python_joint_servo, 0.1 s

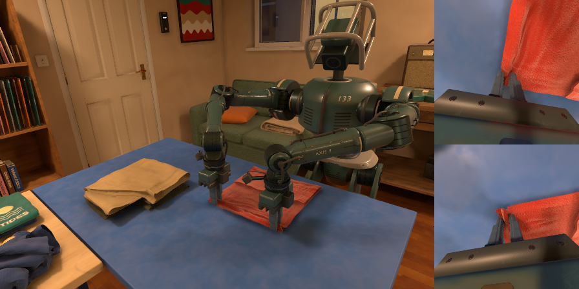R joints 103 24 -117 68 -71 74 -54, 577 -172 796, 1 0 -100, -100 -4 -1, 14. L joints 97 8 -108 59 105 -79 -40, 572 48 796, 1 0 -100, -100 -3 -1, 13. Torso joints 244. Base. Camera 1146 369 1311, -68 -63 -37, -66 75 -6
right.servo_j([1.792, 0.420, -2.038, 1.184, -1.237, 1.299, -0.938])
right.gripper.move(0.014)
left.servo_j([1.698, 0.144, -1.885, 1.023, 1.832, -1.383, -0.705])
left.gripper.move(0.013)
torso.move(0.244)
base.move(0.000, 0.000, 0.000)

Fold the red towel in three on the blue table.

right.servo_j([1.798, 0.424, -2.052, 1.199, -1.230, 1.292, -0.928])
right.gripper.move(0.007)
left.servo_j([1.696, 0.149, -1.887, 1.042, 1.825, -1.384, -0.690])
left.gripper.move(0.007)
torso.move(0.243)
